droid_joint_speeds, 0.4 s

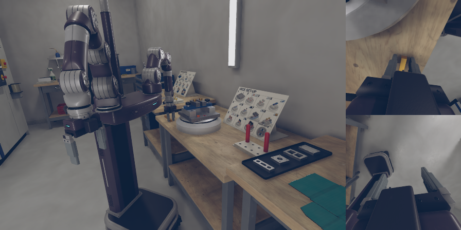R joints 54 14 24 104 0 38 -54, 268 -479 255, 0 0 -100, 0 -100 0, 94. L joints 100 37 52 88 3 3 -141, 7 485 15, 0 -1 -100, -62 -78 0, 34. Torso joints 728. Base. Camera 783 -824 537, -48 83 -30, 87 48 -6

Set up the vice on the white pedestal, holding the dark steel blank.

[0.00, 0.00, 0.00, 0.00, 0.00, 0.00, 0.00, 0.00, 0.00, 0.02, -0.01, 0.00, -0.01, 0.00, 0.01, 1.00, 0.001, 0.000, 0.000, 0.000]
